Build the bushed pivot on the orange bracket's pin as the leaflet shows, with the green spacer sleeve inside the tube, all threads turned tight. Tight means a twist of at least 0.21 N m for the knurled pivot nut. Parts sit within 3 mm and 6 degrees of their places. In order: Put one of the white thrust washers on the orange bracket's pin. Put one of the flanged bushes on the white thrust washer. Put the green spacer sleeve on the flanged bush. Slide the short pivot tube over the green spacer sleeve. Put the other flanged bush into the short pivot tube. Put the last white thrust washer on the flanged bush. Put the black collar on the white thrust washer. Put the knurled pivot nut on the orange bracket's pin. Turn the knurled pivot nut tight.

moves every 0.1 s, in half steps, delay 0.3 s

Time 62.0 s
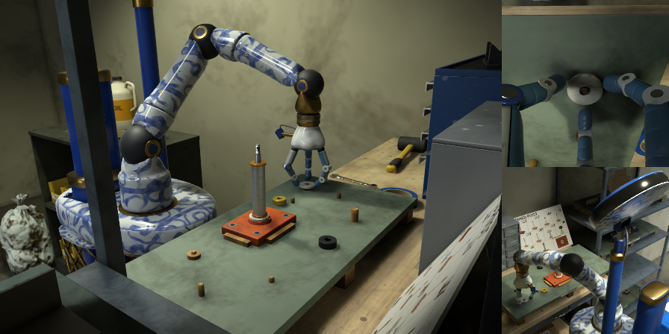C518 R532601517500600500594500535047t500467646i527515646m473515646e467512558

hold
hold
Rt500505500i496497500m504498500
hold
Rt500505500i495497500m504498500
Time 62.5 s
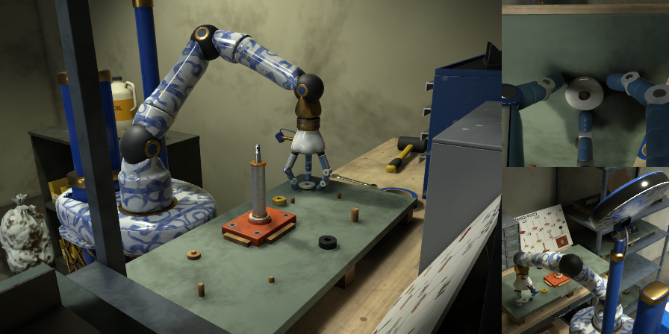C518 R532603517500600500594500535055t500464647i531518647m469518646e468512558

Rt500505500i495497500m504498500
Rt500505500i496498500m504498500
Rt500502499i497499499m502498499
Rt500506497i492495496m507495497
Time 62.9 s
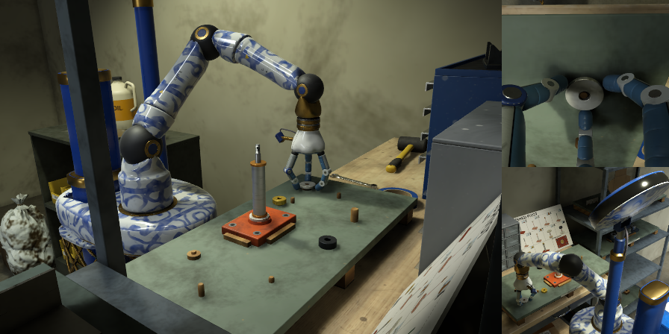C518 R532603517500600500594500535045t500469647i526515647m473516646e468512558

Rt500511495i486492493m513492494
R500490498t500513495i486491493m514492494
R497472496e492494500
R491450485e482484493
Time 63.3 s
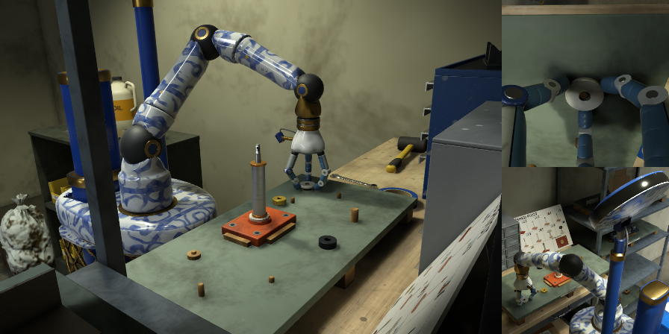C518 R532603517500600500594500535040t500471646i523514646m476514646e468512558

R482432469e476474480
R472422453i487492495e470468471
R466422444e469468467
R463424438e471470465
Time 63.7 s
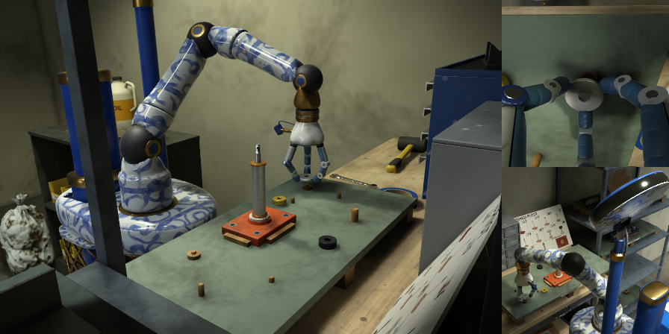C518 R531596515500600500594500535038t500472646i523513645m477514645e466510558

R460426435e473474465
R460430433e476478464
R457432429e478480462
R457436427e480482461
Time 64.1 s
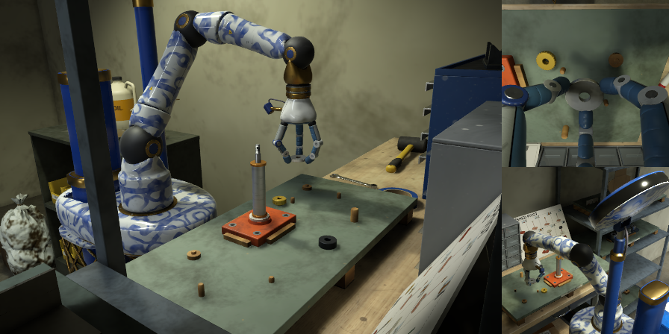C518 R524579503501600500594499535038t500472646i523513646m477514645e459503551

R454440426e484484462
R454446424i487491494m513490494e488486462
R451452420e492490461
R451464418e496494462
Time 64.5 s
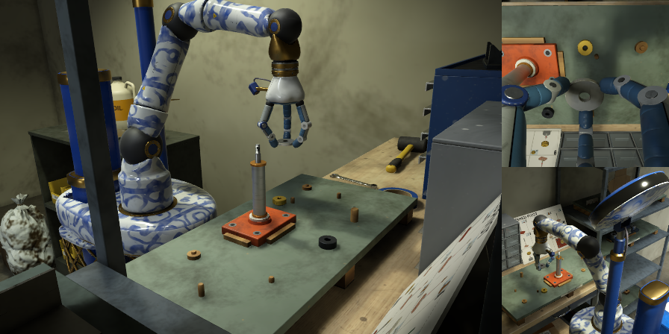C518 R514565488501600500594499535038t500472646i523513646m477514645e453498542

R451476420e501496463
R460490431e506498470
R469502449e508500480
R482506471
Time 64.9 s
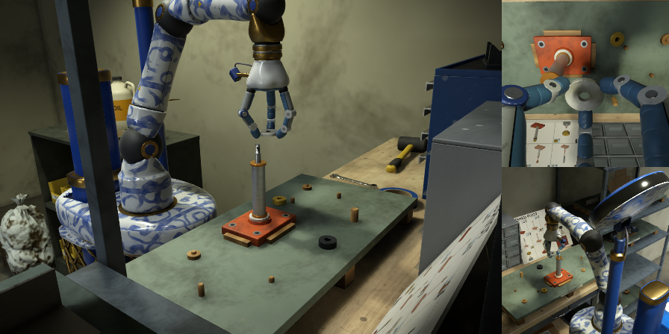C518 R504555471500600501594499535038t500472646i523513646m477514645e451496534

R494504489
R500500498
hold
hold
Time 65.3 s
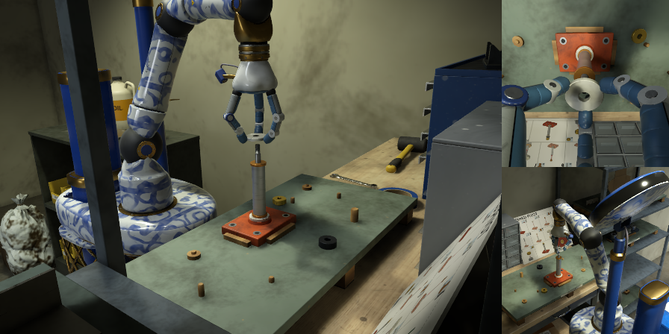C518 R498556461500600500594500535038t500472646i523513646m477514645e452496528

R502510500
R504520499
R504524499
R502524500
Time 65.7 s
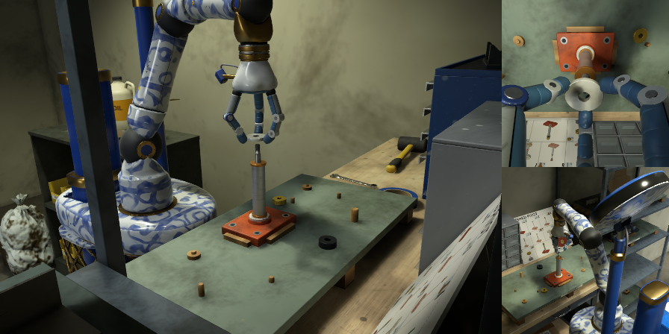C518 R498556461500600500594500535038t500472646i523513646m477514645e452496528

R500532500
R500540500
R500534500
R500522500
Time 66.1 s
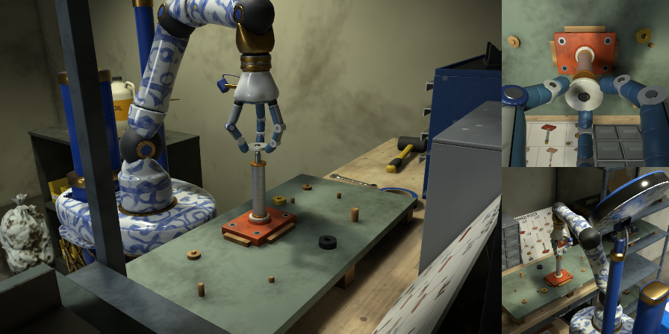C518 R499561461500600500594500535038t500472646i523513646m477514645e453496529

R500512500
hold
hold
Rt500509497i491493496m509493496
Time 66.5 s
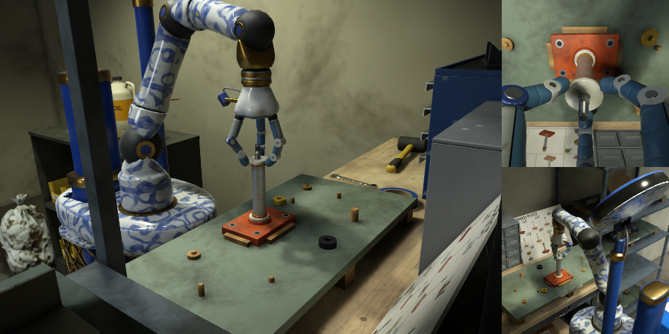C518 R499568461500600500594500535038t500472646i523513646m477514645e454496529

Rt500503499i497498499m503497499
R500498500t500499500i500501500m499500500
Rt500499500i501501500m499501500
Rt500498500i501501500m499501500
Rt500498500i502501500m498501500
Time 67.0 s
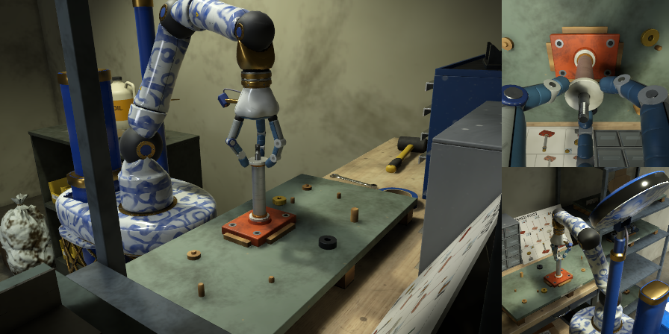C518 R499568461500600500594500535040t500471646i524513646m476514646e454496529

Rt500495500i505503500m496502500
Ri505503500m495503500
Ri505503500
Rm497502501
hold
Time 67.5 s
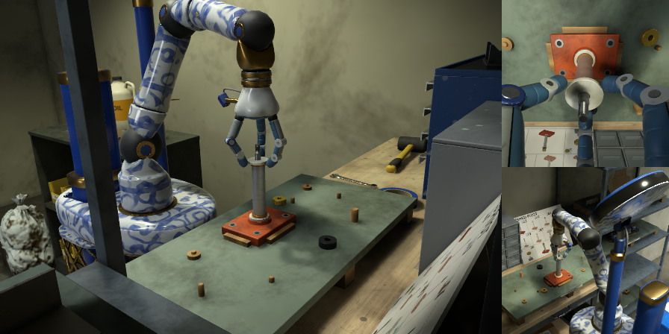C518 R499568461500600500594500535046t500468646i526515646m474515646e454496529

Ri501500501
R500496500
R500482500e501502504
R502466498
R511452494
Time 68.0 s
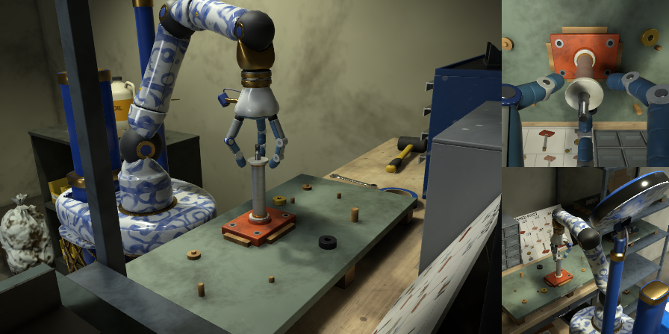C518 R499568461500600500594500535056t500465646i531518646m469518647e454496529

R522450485
R544470473
R560500462
R570530453e582546461
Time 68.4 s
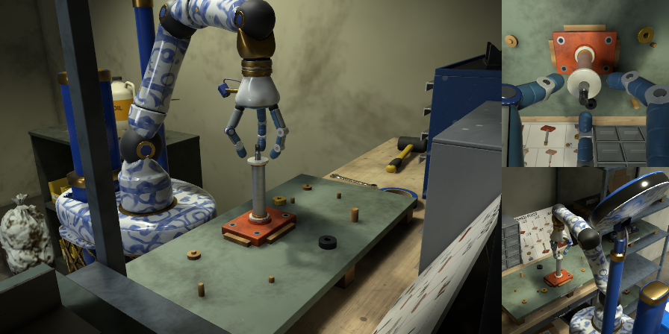C518 R500561461500600500594500535056t500465646i532518647m469518647e455497528

R570550453e580552460
R569566456e569552460
R561574459e557550460
R554578465e548548464
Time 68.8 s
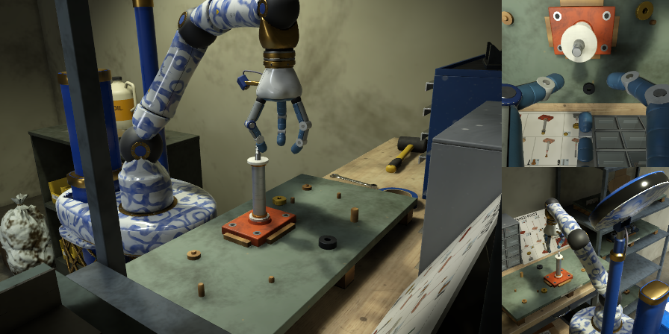C518 R511559453499600500594501535056t500465646i532518647m469518647e469504522

R549584468500500498500e543548469
R540586476e536544476
R529582482e530536486
R516566489e519524494
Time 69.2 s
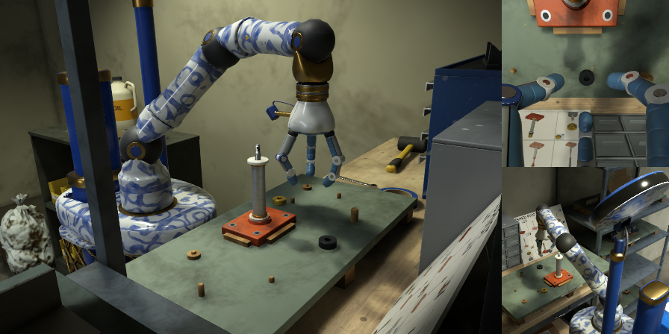C518 R525574444499600500594501535056t500465646i532518647m469518647e482515513

R507546495e512514500
R500522498500500498500
R500508500
hold
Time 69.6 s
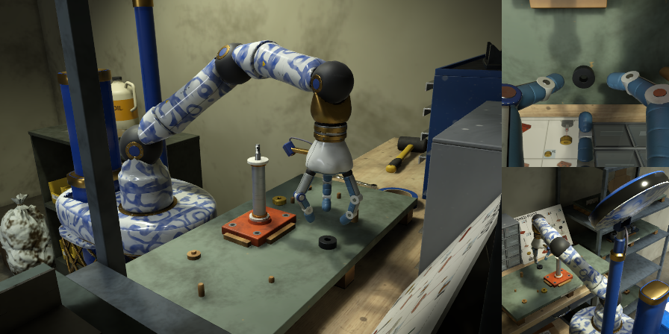C518 R532591440499600500594501535056t500465646i532518647m469518647e489523509

hold
R500506500t500502501i497499500m503498500
R500516498t500501500i497499499m502498499
R499524496t500505499i491495498m508495498
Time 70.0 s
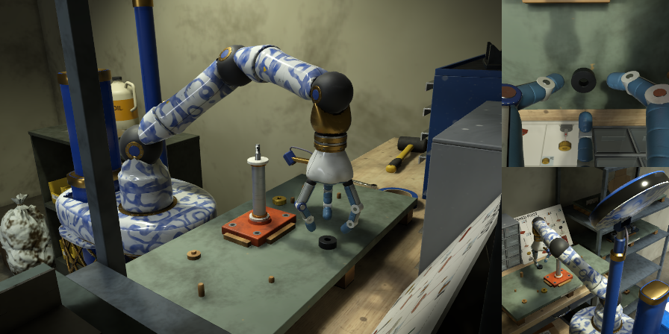C518 R532594440500600500594500535056t500465646i532518647m469518647e490524509

R499528496t500501500i499499500m501500500
R500526498t500505499i494497499m506497499
R500522500t500500501i502501501m498501501
R500518500
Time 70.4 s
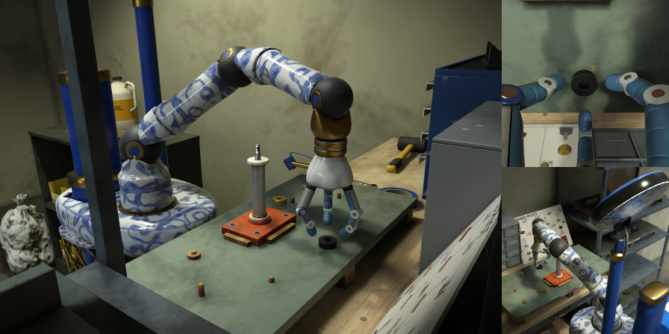C518 R532597440500600500594500535050t500466646i528516646m472516646e490525509

R500514500
R500508500
hold
hold
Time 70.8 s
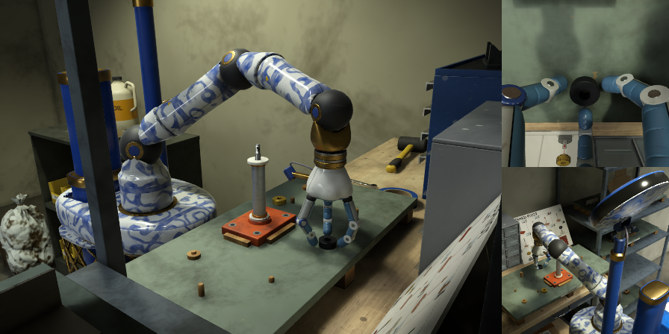C518 R532602439500600500594500535046t500469646i526515646m473515646e491527509

Rt500503500i497499500m502499500
Rt500505500i495498500m504498500
Rt500505500
Rt500505500i496497500m504498500
Rt500505500i496497500m504498500
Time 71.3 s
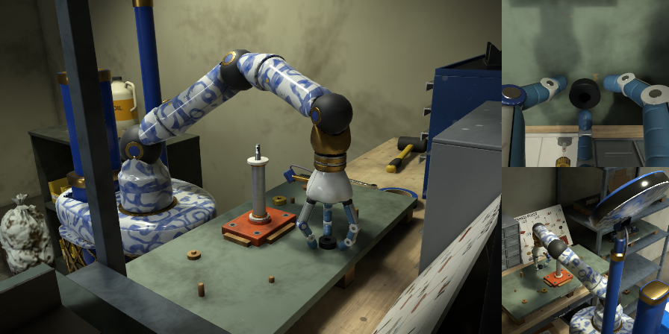C518 R532603439500600500594500535047t500468647i527515647m472516646e491527509

Rm504498500
Rt500502499i498499499m501499499
Rt500506497i493496496m507496497
R500498500t500507497i491495496m508495496
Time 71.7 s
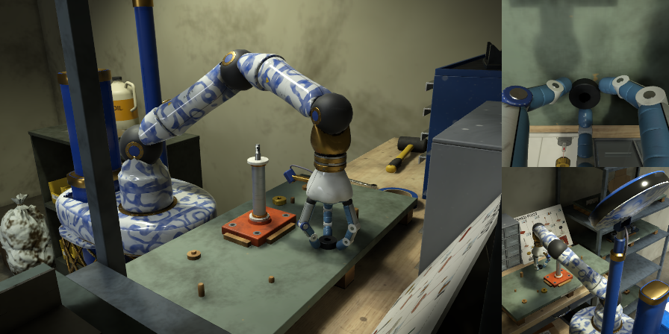C518 R532603439500600500594500535035t500475647i522513647m477513646e491527509

R500482500t500509496i489493495m511494495
R498462500t500511496i486492494m514492494
R489440506t500511495i486492493e485480509
R480422512e479470516
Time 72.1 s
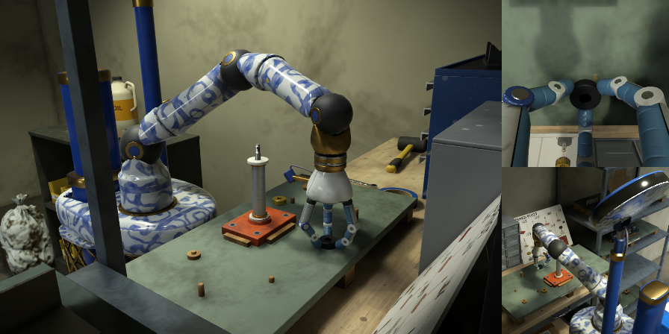C518 R532603439500600500594500535031t500477646i520512646m479512646e491527509

R475412517m514492493e471462518
R467408519i486491493e465456519
R462408524e462456522
R458412527e460458522
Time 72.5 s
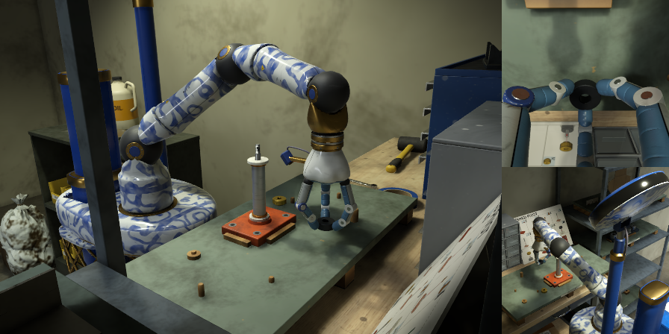C518 R530592441500600500594500535029t500478646i519511646m479512646e488522511

R455416527e456458525
R451418530e452458526
R444426536500500502500e445456531
R439434541e436456535
